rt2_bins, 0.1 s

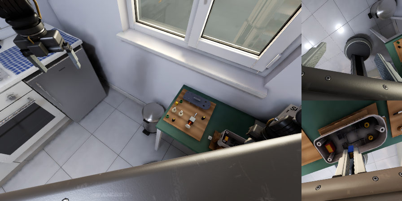R 189 -517 172, 0 -1 -100, -80 -60 0, 11. L 531 252 482, 0 0 -100, 0 -100 0, 110. Base. Camera 119 -13 799, 54 -10 -84, -18 -98 0

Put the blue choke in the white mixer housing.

0 122 127 119 129 128 136 255 128 128 128 128 128 128 0 128 128 128
